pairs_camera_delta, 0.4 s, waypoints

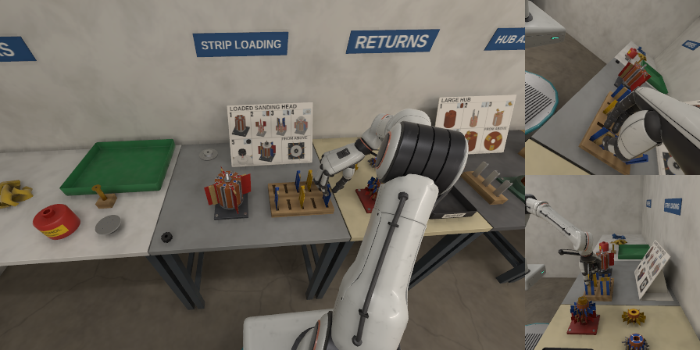R 267 57 863, 0 72 70, -100 6 -6, 16, tips 21 48 176, 34 85 178, 9 85 177, -14 57 94, -30 56 85. Base. Camera 756, 0 -72 -69

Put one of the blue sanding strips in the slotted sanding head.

position x=+0 y=+1 z=+1 grip=-10 thumb thumb_x=+0 thumb_y=+4 thumb_z=+0 index index_x=-1 index_y=-7 index_z=-1 middle middle_x=+0 middle_y=-4 middle_z=+0 ring ring_x=+0 ring_y=+0 ring_z=+0 little little_x=+0 little_y=+0 little_z=+0 | base forward=+0 left=+0 turn_left=+0.0
